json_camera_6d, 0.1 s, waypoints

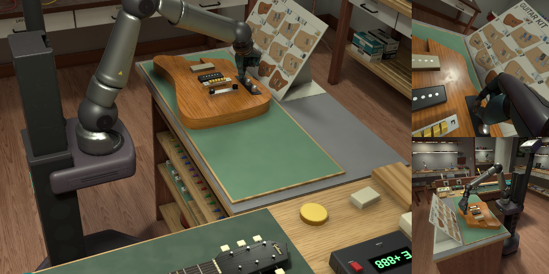R 128 -220 1857, -2 80 61, 37 -56 74, 0, tips 16 37 124, 16 57 125, 7 45 63, -10 43 56, -22 42 51. Base. Camera 1831, 2 -81 -58
{"arm": {"position": [0.128, -0.220, 1.857], "rotation": [-0.927, -0.240, 0.289, 0.375, -0.557, 0.741], "gripper": 0.000, "thumb": [0.016, 0.037, 0.124], "index": [0.016, 0.057, 0.125], "middle": [0.007, 0.045, 0.063], "ring": [-0.010, 0.043, 0.056], "little": [-0.022, 0.042, 0.051]}, "base": [0.000, 0.000, 0.000]}

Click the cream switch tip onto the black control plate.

{"arm": {"position": [0.127, -0.218, 1.858], "rotation": [-0.930, -0.230, 0.287, 0.368, -0.561, 0.742], "gripper": 0.000, "thumb": [0.016, 0.036, 0.124], "index": [0.017, 0.058, 0.125], "middle": [0.007, 0.045, 0.063], "ring": [-0.010, 0.043, 0.056], "little": [-0.021, 0.042, 0.051]}, "base": [0.000, 0.000, 0.000]}
